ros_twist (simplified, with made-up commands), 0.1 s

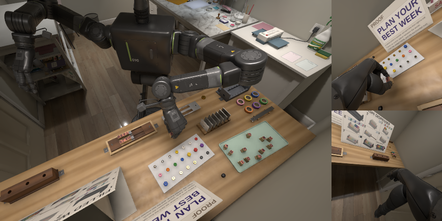R 318 -400 241, 0 0 -100, 100 0 0, 96, tips 15 -12 123, 21 106 124, 4 106 125, -13 107 122, -28 104 102. L 416 197 106, -5 -5 -100, -72 -69 7, 3, tips 15 -35 124, 16 -60 125, 7 -45 63, -10 -43 56, -22 -41 51. Base. Camera 721 218 694, -58 -9 -81, -15 99 0

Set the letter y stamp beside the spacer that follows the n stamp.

right_twist: {linear: {x: 0.000, y: 0.000, z: 0.000}, angular: {x: 0.00, y: 0.00, z: 0.00}}
right_gripper: {position: 0.096}
right_thumb: {thumb_x: 0.000, thumb_y: 0.000, thumb_z: 0.000}
right_index: {index_x: 0.000, index_y: 0.000, index_z: 0.000}
right_middle: {middle_x: 0.000, middle_y: 0.000, middle_z: 0.000}
right_ring: {ring_x: 0.000, ring_y: 0.000, ring_z: 0.000}
right_little: {little_x: 0.000, little_y: 0.000, little_z: 0.000}
left_twist: {linear: {x: 0.003, y: -0.262, z: 0.002}, angular: {x: -0.04, y: 0.07, z: -0.17}}
left_gripper: {position: 0.000}
left_thumb: {thumb_x: 0.000, thumb_y: 0.000, thumb_z: 0.000}
left_index: {index_x: 0.000, index_y: 0.000, index_z: 0.000}
left_middle: {middle_x: 0.000, middle_y: 0.000, middle_z: 0.000}
left_ring: {ring_x: 0.000, ring_y: 0.000, ring_z: 0.000}
left_little: {little_x: 0.000, little_y: 0.000, little_z: 0.000}
cmd_vel: {linear: {x: 0.000, y: 0.000}, angular: {z: 0.00}}
